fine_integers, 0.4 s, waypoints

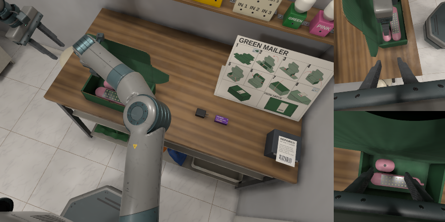R 674 201 832, 21 1 -98, 7 -100 0, 94. L 638 393 951, 19 -33 -92, -98 -8 -17, 50. Base. Camera 280 -209 1659, 39 13 -91, 41 -91 5
67447,20051,83238,-31174,-1088,-3390,9371,63815,39264,95133,21535,-20529,5615,4970,0,0,0

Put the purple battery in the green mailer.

67278,4365,85210,-31181,-1095,-3346,9371,63835,39167,95103,21547,-20541,5594,4970,0,9,0
